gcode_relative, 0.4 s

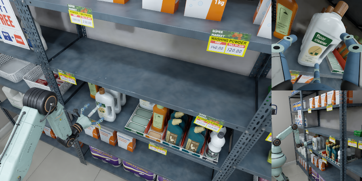R 595 6 137, 99 -14 1, -14 -99 -1, 131, tips 0 -67 146, 66 38 146, -66 38 146. Base. Camera -35 -557 1071, 66 30 -69, 42 -91 0

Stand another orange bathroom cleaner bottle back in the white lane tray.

G91 G1 X31.5 Y84.9 Z-3.3 A0.0 B-0.1 C-0.6 S130.6
